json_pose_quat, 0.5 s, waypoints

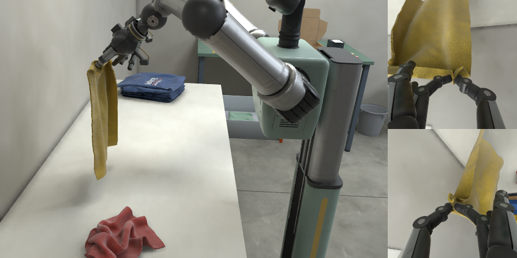R 634 -177 1282, 71 21 -67, -62 64 -45, 2, tips 0 -8 145, 23 88 141, 0 11 145, -23 78 145. L 637 20 1286, 73 -16 -67, 21 98 -1, 1, tips 0 12 143, 23 -77 145, 0 -7 143, -23 -78 145. Base. Camera 344 1246 1625, -1 -91 -41, -100 -1 5
{"right": {"position": [0.634, -0.177, 1.282], "rotation": [0.398, -0.416, 0.814, -0.073], "gripper": 0.002, "thumb": [0.000, -0.008, 0.145], "index": [0.023, 0.088, 0.141], "middle": [0.000, 0.011, 0.145], "ring": [-0.023, 0.078, 0.145]}, "left": {"position": [0.637, 0.020, 1.286], "rotation": [0.405, 0.093, 0.908, -0.045], "gripper": 0.001, "thumb": [0.000, 0.012, 0.143], "index": [0.023, -0.077, 0.145], "middle": [0.000, -0.007, 0.143], "ring": [-0.023, -0.078, 0.145]}, "base": [0.000, 0.000, 0.000]}

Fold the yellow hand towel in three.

{"right": {"position": [0.636, -0.177, 1.253], "rotation": [0.377, -0.532, 0.748, -0.125], "gripper": 0.000, "thumb": [0.000, 0.018, 0.129], "index": [0.023, 0.089, 0.140], "middle": [0.000, -0.026, 0.122]}, "left": {"position": [0.640, 0.020, 1.257], "rotation": [0.396, 0.081, 0.913, -0.052], "gripper": 0.000, "thumb": [0.000, -0.010, 0.131], "index": [0.023, -0.078, 0.145], "middle": [0.000, 0.023, 0.124]}}
